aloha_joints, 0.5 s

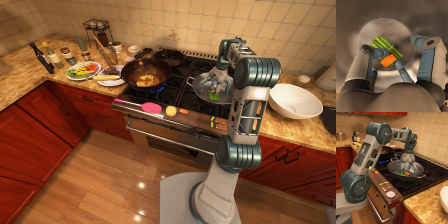R joints 33 -27 26 81 -1 72 -1, 630 -136 979, 0 0 -100, 100 -8 0, 32, tips 0 -24 156, 73 0 158, 0 26 157, -81 0 158. Torso joints 563. Base. Camera 16 161 1529, 63 -2 -78, -3 -100 0
[0.581, -0.472, 0.461, 1.418, -0.016, 1.260, -0.015, 0.20, 0.000, -0.024, 0.156, 0.073, 0.000, 0.158, 0.000, 0.026, 0.157, -0.081, 0.000, 0.158, 0.563, 0.000, 0.000, 0.000]

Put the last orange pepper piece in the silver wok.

[0.549, -0.467, 0.276, 1.413, -0.027, 1.446, 0.081, 0.21, 0.000, -0.026, 0.157, 0.120, 0.000, 0.141, 0.000, 0.026, 0.157, -0.122, 0.000, 0.139, 0.563, 0.000, 0.000, 0.000]
